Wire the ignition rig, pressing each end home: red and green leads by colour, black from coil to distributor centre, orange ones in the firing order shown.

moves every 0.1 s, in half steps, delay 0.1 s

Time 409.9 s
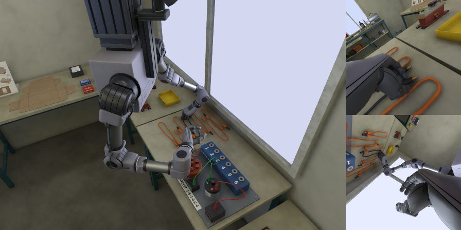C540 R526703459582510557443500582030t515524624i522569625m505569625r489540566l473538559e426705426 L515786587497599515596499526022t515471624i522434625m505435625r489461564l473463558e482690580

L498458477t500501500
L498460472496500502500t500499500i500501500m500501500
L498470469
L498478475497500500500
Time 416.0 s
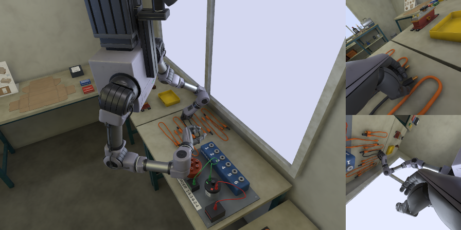C540 R526703459582510557443500582030t515524624i522569625m505569625r489540566l473538559e426705426 L516787587497599516599500516022t515471624i522434625m505434624r489460566l473462559e482690578

Lt500496500i500505500
Lt500496500i499505500
Lt500495500i499506500
Lt500495500i499506500m500503501
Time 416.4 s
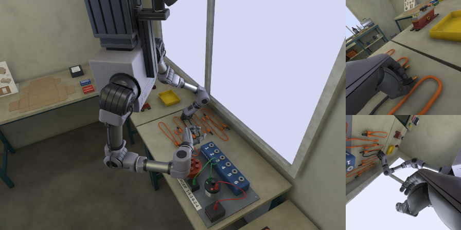C540 R526703459582510557443500582030t515524624i522569625m505569625r489540566l473538559e426705426 L515787587497599516599500516018t515470624i522438625m505435624r489460566l473462559e482691578

Lt500494500i499506500
Lt500499499i500501499m500503501
Lm500503501
Lm500503501
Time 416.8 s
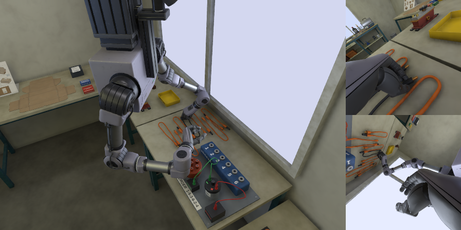C540 R526703459582510557443500582030t515524624i522569625m505569625r489540566l473538559e426705426 L516787587498599516599500516014t515468625i521442627m505436624r489460566l473462559e482690579

Lm500503501
L500514497t500499500
hold
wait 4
Lt501489497i500505498m500502499r500499499l500500499
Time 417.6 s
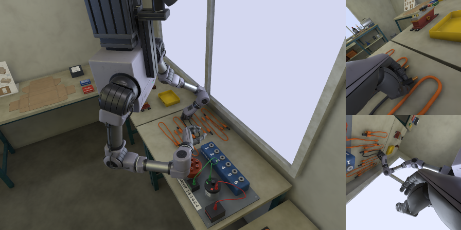C540 R526703459582510557443500582030t515524624i522569625m505569625r489540566l473538559e426705426 L515787587497599516599500516015t515470624i521442625m505438624r489460566l473462559e482691578

Lt503477492i499511496m500508497r500500497l500500497
Lt504469487i499515494m500512495
Lm500509497r500500497l500500498
Lr500500497l500500498
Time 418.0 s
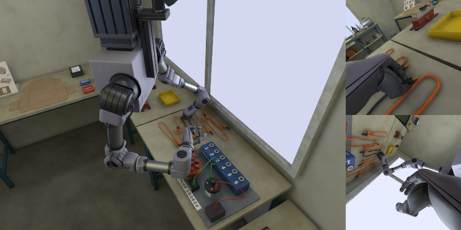C540 R526703459582510557443500582030t515524624i522569625m505569625r489540566l473538559e426705426 L516787587498599516599499516008t515465623i521442625m505443622r489460563l473462557e482691578

Li499516494r500500497l500500498
Lt504472488m500508496r500500497l500500498
hold
Li499517494r500499497l500499498
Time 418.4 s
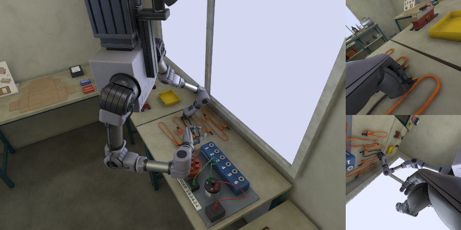C540 R526703459582510557443500582030t515524624i522569625m505569625r489540566l473538559e426705426 L516787587498599516599500516008t514465623i521442625m505443622r489460559l473462554e483691578

hold
hold
L497498497t504471487m500509496r500499499l500499498
L500484500
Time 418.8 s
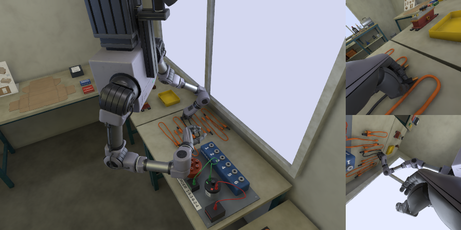C540 R526703459582510557443500582030t515524624i522569625m505569625r489540566l473538559e426705426 L516787587498599516599500516008t514465623i521443625m505443623r488459557l473461552e483691578

L502468501
R500500500502500501500 L503460503t503478492i499515494m500507497r500499499l500499499
R497504495508504507500 L500472500t503480493i499514495m500506498
R489508488515508513500 L498488499498500499500l500499500
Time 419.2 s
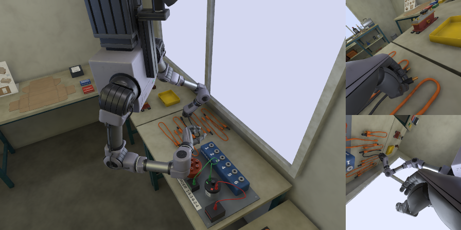C540 R526703459582510557443500582030t515524624i522569625m505569625r489540566l473538559e426705426 L516782587498599516599500516008t514465623i521442626m505442623r488458556l472460551e480689582

R486510483524512518500 L500496500497500497500t503479492m500507497
R484512481527514521500 L500498503497502497500
R486512480529516522500 L500498503496502499500
R484512479527516523500 L499498502
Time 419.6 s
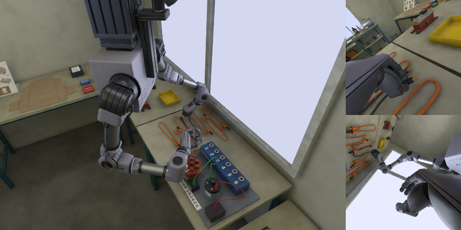C540 R524705455585512552451478585030t515524624i522569625m505569625r489540566l473538559e421703425 L516780587499599515599498515008t514465624i521441626m505442624r488457556l472459551e479687583

R483512477529516522500 L499498502497500497500
R484512476529516522500 L499498502497502497500
R484514476529516522500 L499496502
R485512477529516522500 L500496500498500499500
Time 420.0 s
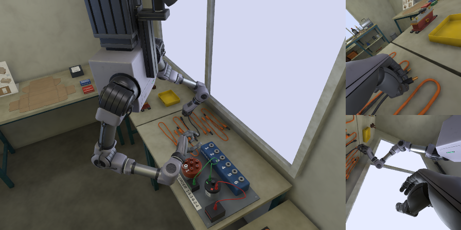C540 R520708450588517545466455582030t515524624i522569625m505569625r489540566l473538559e414701425 L516780588500599512599498514008t514465624i521441626m505442624r488457556l472459551e478686584

R484512476529516522500 L500496500497500497500
R484512476529516522500
R482514474529516522500 L500498503496502499500
R484512476529516522500 L499498502
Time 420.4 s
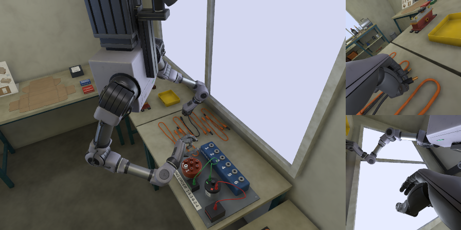C540 R517710444589522539484434574030t515524624i522569625m505569625r489540566l473538559e408698426 L516779588502599511599497514008t514465624i521441626m505442624r488457556l472459551e478686586

R484514476529516522500 L499496502497502497500
R485514474527516521500 L500496500
R484514473530518520500 L500496500497500497500
R484514473530518520500 L500496500
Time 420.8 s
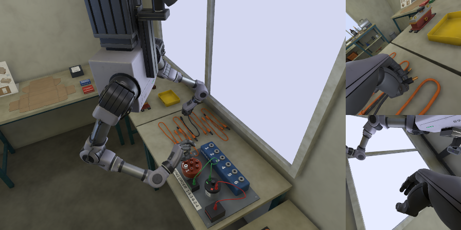C540 R514713439589529535502420560030t515524624i522569625m505569625r489540566l473538559e402695427 L516778588503600509599496513008t514465624i521441626m505442624r488457556l472459551e477685587

R484514473530518520500 L499496502498502499500
R484514473528516519500 L500496500498502499500
R484516473528516519500 L500496500496502499500
R482516472530518520500 L499496502
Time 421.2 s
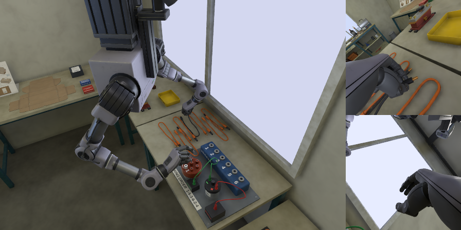C540 R511716433589534531521411540030t515524624i522569625m505569625r489540566l473538559e397692430 L516777588504600507599495513008t514465624i521441626m505442624r488457556l472459551e476684588

R484516473530518520500 L500496500497500497500
R482516472530518520500 L500496497
R481518473530518518500 L500496497497502497500
R481518473530518518500 L498496496
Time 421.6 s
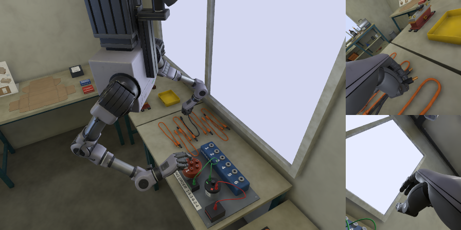C540 R507720427587541528537409518030t515524624i522569625m505569625r489540566l473538559e393688432 L516776588505600505599494513008t514465624i521441626m505442624r488457556l472459551e476683589

R481518473530518518500 L497496497496502499500
R484518473530518518500 L497496495
R484518473530518518500 L498496493496500499500
R482518474530518518500 L498496490496500499500
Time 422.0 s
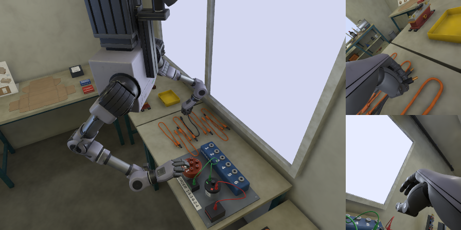C540 R503724421585546527549413493030t515524624i522569625m505569625r489540566l473538559e390685434 L516776586506600503599493511008t514465624i521441626m505442624r488457556l472459551e475682590

R481520473530518518500 L496496489496500499500
R480522475531520516500 L496496486496502499500
R481522476531520516500 L496496483494502498500
R481522479531518516500 L497496482494500498500
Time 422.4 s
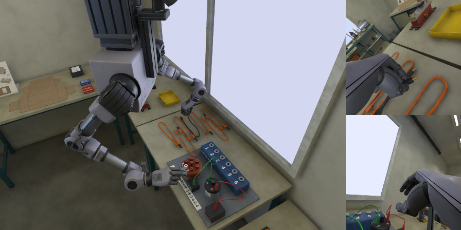C540 R499728416583550527556424468030t515524624i522569625m505569625r489540566l473538559e387682436 L515775584507600500599493511008t514465624i521441626m505442624r488457556l472459551e473681590

R481522479531518516500 L494496479493500499500
R481524479531518516500 L494496476493502499500
R482524482530518518500 L494496476493502499500
R482526482530518518500 L494496474493500499500
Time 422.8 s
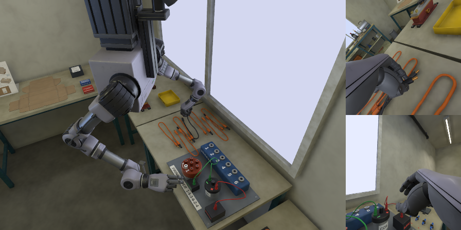C540 R496733412580553528559438448030t515524624i522569625m505569625r489540566l473538559e385679438 L514774580508600496599492511008t514465624i521441626m505442624r488457556l472459551e472681591

R483528483530518518500 L494496471491500498500
R480530486530518518500 L494496471491500498500
R481532489530518518500 L492494469490502499500
R481534492530518520500 L489494467490502499500
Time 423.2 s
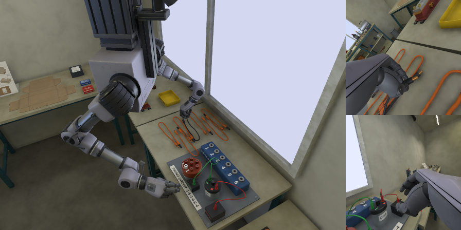C540 R492738409577556530558459430030t515524624i522569625m505569625r489540566l473538559e383677440 L513773574510599490599492511008t514465624i521441626m505442624r488457556l472459551e470681590

R482536493529516522500 L489494464489500498500
R479540497527514523500 L487492460489500498500
R479542500526512525500 L487490457487500500500
R478542505526512528500 L485490456487502500500
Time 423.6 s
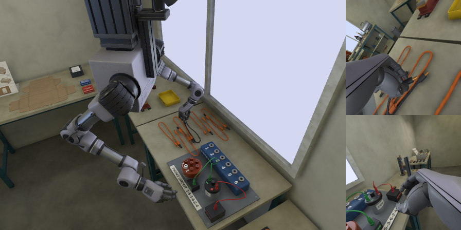C540 R487747407571561534553486416030t515524624i522569625m505569625r489540566l473538559e383676441 L510772565511598482599491511008t514465624i521441626m505442624r488457556l472459551e467681590

R478544507525512529500 L484488454486500498500
R475544510526510528500 L481488455486500498500
R477542515528510526500 L481486455486500498500
R479536516528512526500 L484486454486500498500
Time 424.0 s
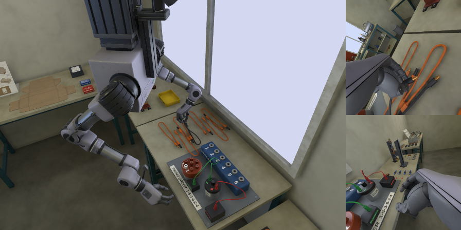C540 R482757409562567541546512412030t515524624i522569625m505569625r489540566l473538559e383676442 L507769556512596473599491512008t514465624i521441626m505442624r488457556l472459551e463682590

R480532517527512523500 L484488460487500500500
R480528520530514520500 L484488463487500500500
R480524520531514519500 L484488463487500500500
R482520524533514517500 L486488467490500499500
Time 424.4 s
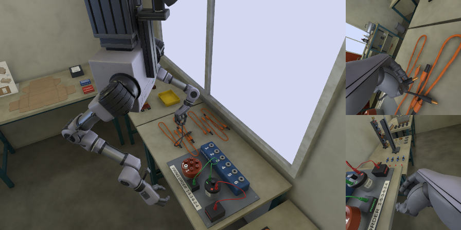C540 R478763413555567550534536413030t515524624i522569625m505569625r489540566l473538559e383676443 L504766547512593465599492512008t514465624i521442626m505442624r488457556l472459551e460682589

R483518525534512516500 L488488468490500499500
R485516527534514516500 L488488468490500499500
R485514527534514516500 L486488470490500499500
R485514527535512514500 L487488473490498499500
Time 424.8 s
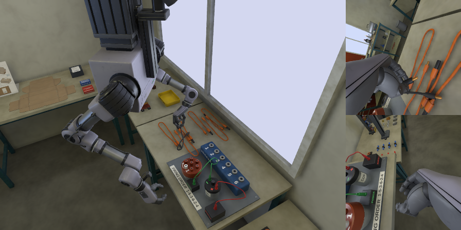C540 R474766418553561558522557420030t515524624i522569625m505569625r489540566l473538559e384676442 L502764541513590459599492513008t514465624i521442626m505442624r488457556l472459551e457682588

R485512527535510514500 L487488473490498499500
R487510528535512514500 L488488471490498499500
R488506529535512514500 L488488471490500499500
R487506528535510514500 L487488473490500499500
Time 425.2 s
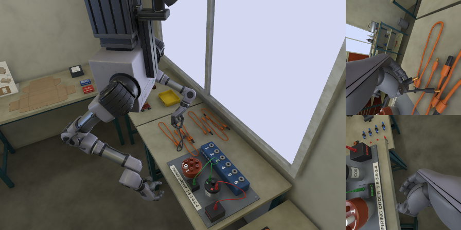C540 R472768425553551567508576436030t515524624i522569625m505569625r489540566l473538559e383677439 L499762535514588454599492515008t514465624i521442626m505442624r488457556l472459551e454682587

R485506529535510514500 L487488473490500499500
R485504529534510516500 L488488474491498498500
R487502531534510516500 L488486474492498501500
R488502529535510517500 L488486474492498501500
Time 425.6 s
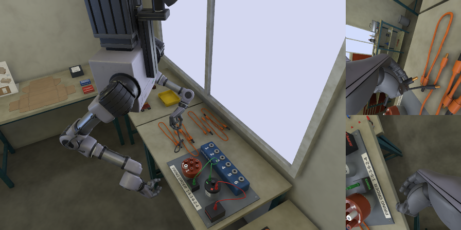C540 R469769431554539574495590456030t515524624i522569625m505569625r489540566l473538559e383678435 L497759529515584448598492515008t514465624i521442626m505442624r488457556l472459551e451683586

R488502529534510516500 L488486474490500499500
R488500529534508516500 L487488475490500499500
R487498531535508517500 L487488475490498499500
R488498529535508517500 L490486475493498499500
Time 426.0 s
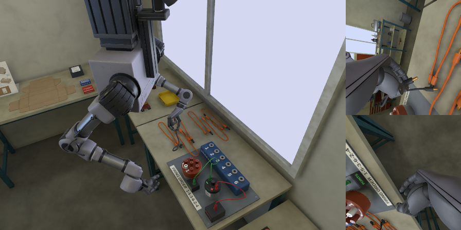C540 R466768438556525579480597483030t515524624i522569625m505569625r489540566l473538559e383679431 L494756523515581443598493517008t514465624i521442626m505442624r488457556l472459551e448683584

R488496529534510516500 L490486475493498499500
R489496528534508516500 L488486477490500499500
R489496528534508519500 L488486477490500499500
R491494526534508519500 L487486475490498499500
